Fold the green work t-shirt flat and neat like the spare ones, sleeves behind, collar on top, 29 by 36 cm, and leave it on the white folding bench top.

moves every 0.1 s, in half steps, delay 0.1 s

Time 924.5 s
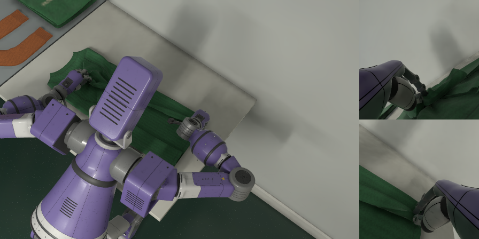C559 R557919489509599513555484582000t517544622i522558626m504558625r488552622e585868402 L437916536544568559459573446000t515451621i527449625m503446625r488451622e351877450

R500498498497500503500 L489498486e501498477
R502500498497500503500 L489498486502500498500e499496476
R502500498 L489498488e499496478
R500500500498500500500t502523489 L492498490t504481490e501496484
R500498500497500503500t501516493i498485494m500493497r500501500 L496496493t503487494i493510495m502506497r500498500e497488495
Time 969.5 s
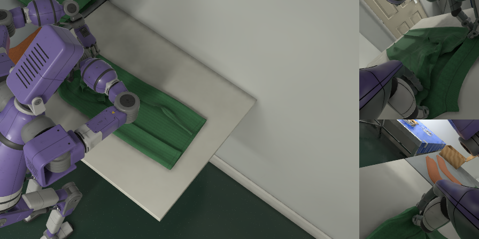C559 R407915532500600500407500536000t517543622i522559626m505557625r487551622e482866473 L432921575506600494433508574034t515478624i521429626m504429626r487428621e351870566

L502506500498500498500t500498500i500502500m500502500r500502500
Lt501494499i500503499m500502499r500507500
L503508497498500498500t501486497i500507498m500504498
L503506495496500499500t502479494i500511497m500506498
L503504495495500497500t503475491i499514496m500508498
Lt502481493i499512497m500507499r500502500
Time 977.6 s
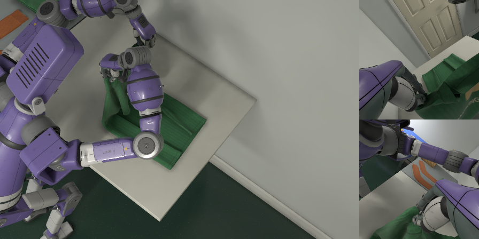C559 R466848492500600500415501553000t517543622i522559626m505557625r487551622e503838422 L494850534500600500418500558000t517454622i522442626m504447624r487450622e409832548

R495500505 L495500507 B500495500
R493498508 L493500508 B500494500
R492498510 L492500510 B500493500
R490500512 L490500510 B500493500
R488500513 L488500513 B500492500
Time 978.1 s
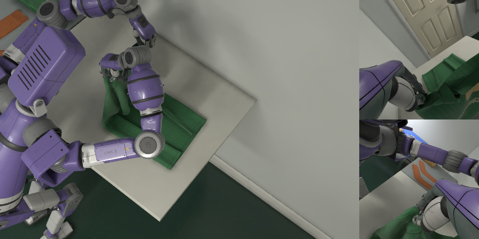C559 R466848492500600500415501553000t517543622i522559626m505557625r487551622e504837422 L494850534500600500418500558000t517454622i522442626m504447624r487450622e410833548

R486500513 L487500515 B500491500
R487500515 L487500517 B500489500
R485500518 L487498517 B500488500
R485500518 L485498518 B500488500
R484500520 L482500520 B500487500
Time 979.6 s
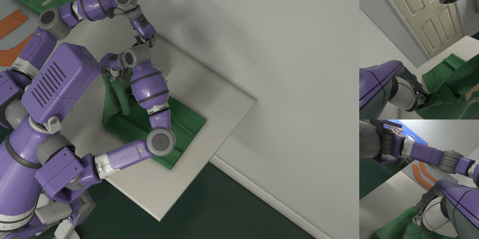C559 R466848493500600499416500554000t517543622i522559626m505557625r487551622e513833423 L494850534500600500418500558000t517454622i522442626m504447624r487450622e412835540

R475500528 L475500528 B500481500
R478500529 L478500529 B500481501
R477500527e485486524 L477500527 B500482501
R475498526 L475498528 B500482500
R473500528 L475500528 B500482500
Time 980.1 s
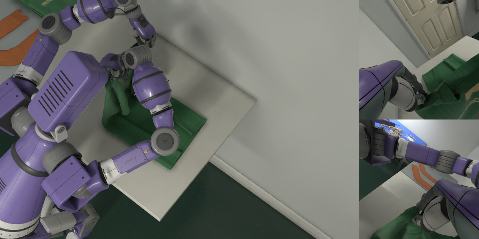C559 R466848493499600499416500554000t517543622i522559626m505557625r487551622e516832423 L494850534500600500418500558000t517454622i522442626m504447624r487450622e413836535

R477500527 L479500527 B500482500
R479500525 L479500525 B500483500
R479500525 L477500525 B500483500
R477500525 L477500525 B500483500
R478500523 L479500525 B500484500
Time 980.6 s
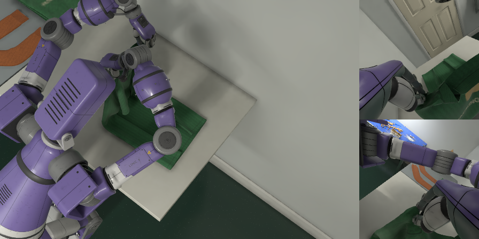C559 R466848493500600499416500554000t517543622i522559626m505557625r487551622e518830423 L494850534500600500418500558000t517454622i522442626m504447624r487450622e415836530

R480498523 L480500523 B500485500
R480500523 L480500523 B500485500
R480500523 L482500522 B500485501
R484500520 L484498520 B500487500
R483498518e485492516 L483498518 B500488500
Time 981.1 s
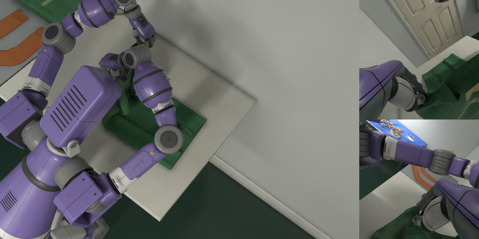C559 R466848493500600499416500554000t517543622i522559626m505557625r487551622e519829423 L494850534500600500418500558000t517454622i522442626m504447624r487450622e418837525

R483500518e485488514 L483500518 B500488500
R485500516 L485500518 B500489501
R488500513 L489500515 B500490500
R489500515 L488500513 B500491500
R490500512 L488500513 B500492500
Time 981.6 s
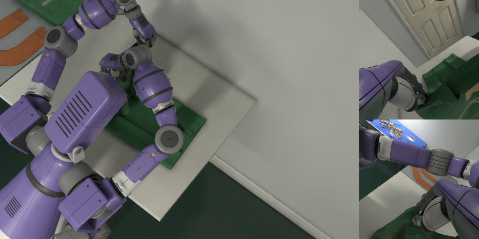C559 R466848492500600500416500553000t517543622i522559626m505557625r487551622e519828422 L494850534500600500418500558000t517454622i522442626m504447624r487450622e420837521

R492500510 L492500510 B500494500
R492498508 L493500508 B500495500
R493500508 L495500507 B500496500
R495500505 L495500505 B500496500
R498500502 L498500502
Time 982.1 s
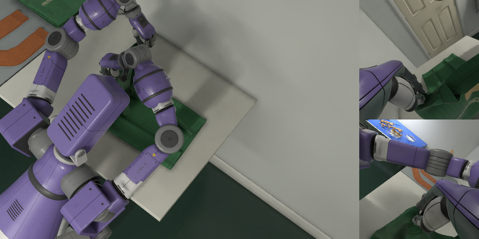C559 R466848493500600500416500553000t517543622i522559626m505557625r487551622e519828422 L493850534500600500418500557000t517454622i522442626m504447624r487450622e421837519

hold
hold
hold
hold
hold
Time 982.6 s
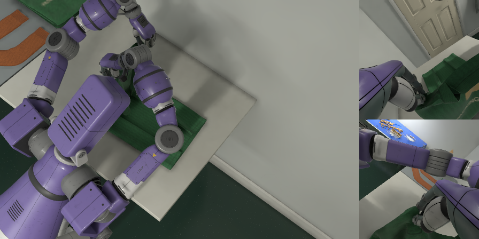C559 R466848493500600500416500554000t517543622i522559626m505557625r487551622e519828422 L494850534500600500418500558000t517454622i522442626m504447624r487450622e421837518

hold
hold
hold
hold
hold
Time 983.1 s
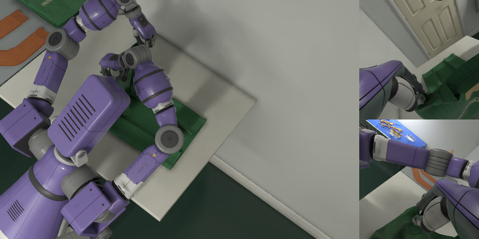C559 R466848493500600500416500554000t517543622i522559626m505557625r487551622e519828422 L494850534500600500418500558000t517454622i522442626m504447624r487450622e421837518

hold
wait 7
R503512497 L501512496
R507524494500502500500 L504524489500498500500
R512534491500504500500 L507532484
R516536490500504500500 L506532480500496500500
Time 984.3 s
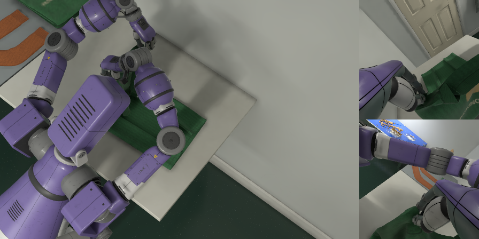C559 R467851492500600500416500554000t517543622i522559626m505557625r487551622e521829421 L494853533500600500418500557000t517454622i522442626m504447624r487450622e420838519

R517538486500504500500 L509534477
R523538483500506500500 L513536475500496500500
R528538480500506500500 L518536471500496500500
R532536477500504500500e531516463 L524536468500494500500
R537532473500504500500 L530532467
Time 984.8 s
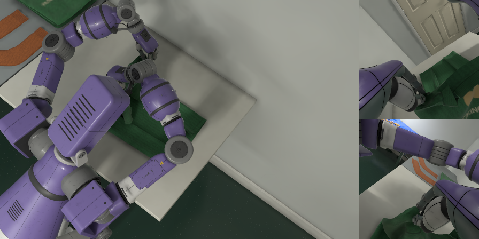C559 R473861488500600500419500558000t517543622i522559626m505557625r487551622e528835416 L498862526500600501416499554000t517454622i522442626m504447624r487450622e417843521

R543526470502504502500 L536528468500496500500
R548526467503502503500t502524488 L544524466
R550526465503502505500 L548524465500496500500
R550528467503502505500 L548528467500496502500
R548532467503504505500 L547530471
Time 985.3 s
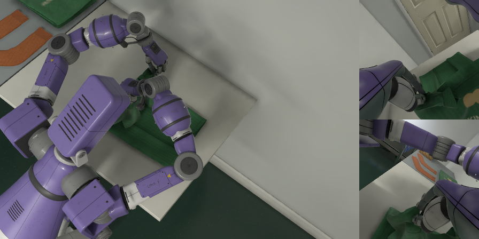C559 R484868480497600503420496560000t517543622i522559626m505557625r487551622e536841404 L508869518499600501414499551000t517454622i522442626m504447624r487450622e421846520

R547538469503504505500e525530443 L548534475500496502500
R545540470503504505500 L548538477
R543542470503504505500 L546542478502496500500
R543542470503504505500 L547540480502496500500
R541542473505502505500 L545540480
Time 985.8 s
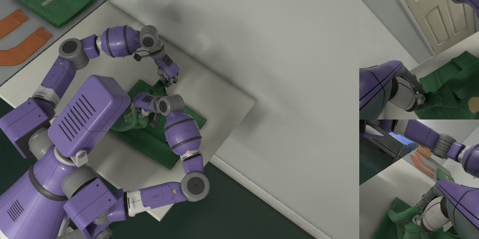C559 R496878472492599506423490563000t517543622i522559626m505557626r487551622e542850390 L520878512498600501413497549000t517454622i522442626m504447624r487450622e431849518

R541544473505502505500 L543544480500498502500
R539544473503504505500 L541542481502496502500
R538542475503504505500 L539540481
R536540478503502505500 L537540482
R536540478503502503500e500524461 L535538484500498502500
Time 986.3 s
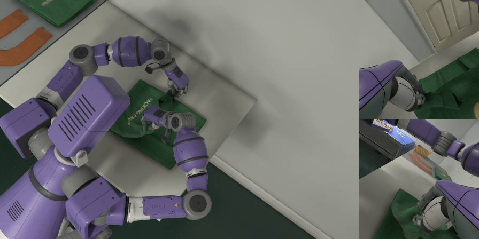C559 R505888466488599511425484564000t517543622i522559626m505557626r487551622e544860378 L531889507496600502412496546000t517454622i522442626m504447624r487450622e440853514

R532538479503502503500e499516459 L533536485500496502500
R530534479503502503500 L532532485
R529532481503504503500 L530532485500496500500
R527528484 L528528486
R523526485502502502500 L524526487502498500500
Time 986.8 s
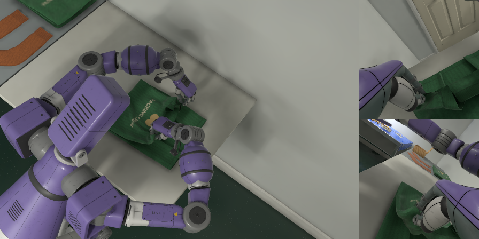C559 R513897461485598514427480565000t517543622i522559626m505557626r487551622e544865369 L539898503495600502410494544000t517454622i522442626m504447624r487450622e448856509

R519522486502502502500 L520522489502498500500
R510514492 L513512495
R503504497
L500500500
hold
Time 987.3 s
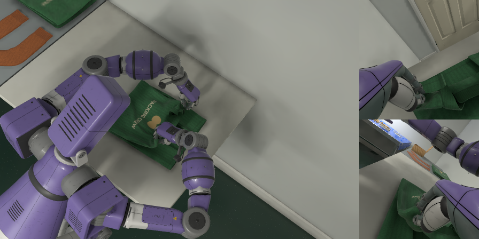C559 R517901459484598515428478566000t517543622i522559626m505557626r487551622e544867365 L542901501495600503410494543000t517454622i522442626m504447624r487450622e451858506

R500500500
hold
R500502500
R505506497 L505506497
R510514492500500502500 L511512494
R516518488 L516520490
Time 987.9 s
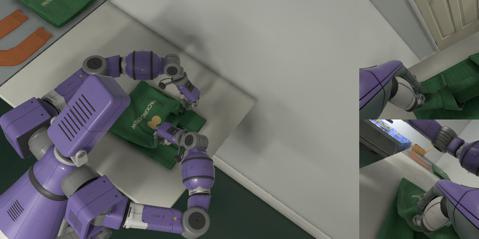C559 R517902458484598515428478566000t517543622i522559626m505557626r487551622e544868365 L543902501495600503410494543000t517454622i522442626m504447624r487450622e452858506

R518522488500502502500 L518522490500498500500
R518524488 L518526490
R519528486502502502500 L520526489
R519528486 L520526489
R519528486 L520528489500498500500
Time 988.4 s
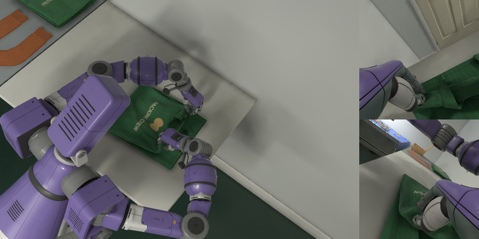C559 R522908455482597516429476566000t517543622i522559626m505557626r487551622e543871362 L548908499495600502410494542000t517454622i522442626m504447624r487450622e456861502

R520526488500502500500 L519528492
R518526488502502502500 L518526490
R514524489 L517522492
R512522491 L514522491500498498500
R511518494 L511518494
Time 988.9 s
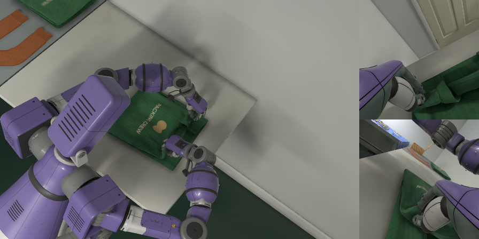C559 R526915452482597518430475567000t517543622i522559626m505557626r487551622e541874358 L552915496494600502409494541000t517454622i522442626m504447624r487450622e461864497

R509516494500502500500 L507516496
R505508495 L506508499
R503504497
Re502492502
hold
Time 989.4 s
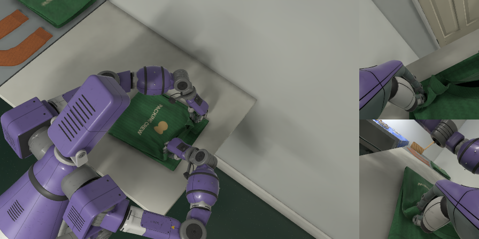C559 R527917451482597518431474567000t517543622i522559626m505557626r487551622e541875357 L554917495495600502409495541000t517454622i522442626m504447624r487450622e463865495

hold
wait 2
R502500500 L502500498
R503500497t501517493i498485494m500493497r500502500 L505500497t500484493i498516494m500504498r500498500
R505500497t499503499i499494497m500498498r500506500 L507500494t499500499i499506497m500498500r500493500
R505500495t499493501i500500499m500501499r500508500 L507498496t498508502i500501499m500496501r500493500
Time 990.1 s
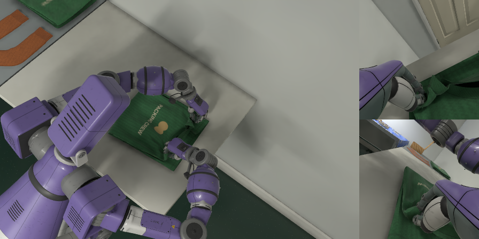C559 R528917451482597518431474567000t517543622i521559626m504557626r487551622e541874357 L554917495495600502409495541000t517454622i521442626m504447624r487449622e463865494

R505498497t499488502i500504500m500505500r500508500 L505498497t498515502i500496499m500491501r500492500
R505498497t499491501i500503500m499504500r500506500 L505500497t498512502i500498500m500495501r500496500
R505498497t499491501i500506500m500506500r500508500 L505500497t499511501i500493500m500493500r500492500
R505500497t500498500i500502500m500502500r500504500 L505500497t500503500i500497500m500498500r500496500
R505500497t500495500i500506500m500505500r500506500 L505498497t500505500i500493500m500494500r500493500
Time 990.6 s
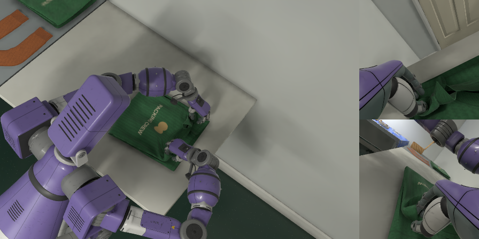C559 R529917450482597518431474567017t515531624i521562625m504562625r487562621e541873356 L556917494495600502409495541016t515469624i521439625m504438625r487439622e465865492

R505498497m500504500 L505498497
R503492497 L503492497500500498500
R503484497498498498500 L502484498499500494500i500499500
R503478497495498495500 L502476500496502493500
R504472499494498493500 L503472497496502493500
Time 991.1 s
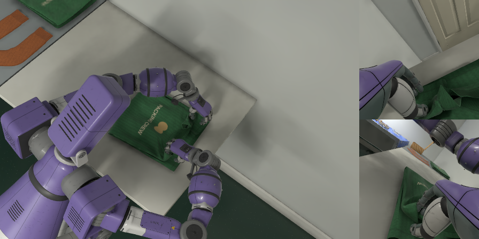C559 R530915449482597517430475567027t515526624i521568625m504568625r487568621e541873356 L557915493497600502409497541027t515474624i521432625m504432625r487432622e465865492

R505470497495498495500 L507472494496502491500
R507470494495496495500 L509470494496502491500
R509470494495496495500 L509472494494502491500
R509472494495498495500 L509472494496502491500
R511476494495498495500 L509476494496502491500
